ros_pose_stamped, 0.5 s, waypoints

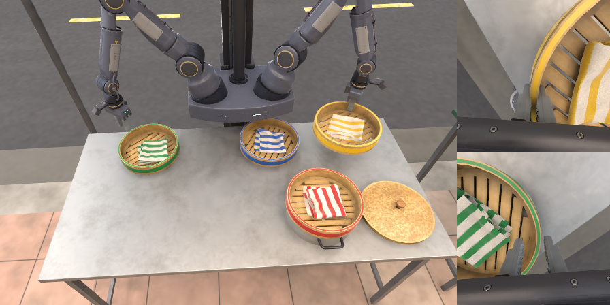R 144 -525 861, 0 0 -100, -58 -81 0, 28. L 145 480 893, -1 0 -100, 86 -51 -1, 6. Base. Camera 1144 -93 1796, -65 2 -76, 6 100 -2
right_pose: {position: {x: 0.1440, y: -0.5250, z: 0.8607}, orientation: {x: 0.952, y: -0.307, z: 0.000, w: 0.000}}
right_gripper: {position: 0.0281}
left_pose: {position: {x: 0.1448, y: 0.4804, z: 0.8933}, orientation: {x: -0.870, y: -0.494, z: 0.002, w: 0.004}}
left_gripper: {position: 0.0062}
base: {forward: 0.0000, left: 0.0000, turn_left: 0.000}

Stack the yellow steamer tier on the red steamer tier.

right_pose: {position: {x: 0.1439, y: -0.5249, z: 0.8607}, orientation: {x: 0.952, y: -0.307, z: 0.000, w: 0.001}}
left_pose: {position: {x: 0.1907, y: 0.4539, z: 0.9258}, orientation: {x: -0.870, y: -0.493, z: 0.000, w: -0.001}}
left_gripper: {position: 0.0000}
base: {forward: 0.0000, left: 0.0001, turn_left: 0.000}
